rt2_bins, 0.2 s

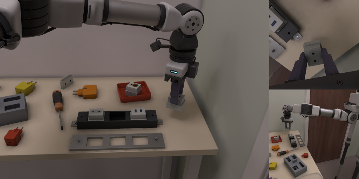R 821 -223 79, 1 0 -100, 99 -16 1, 32. Base. Camera 208 -280 474, 81 24 -53, 30 -95 2

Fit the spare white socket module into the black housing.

0 122 139 138 128 129 80 254 128 128 128
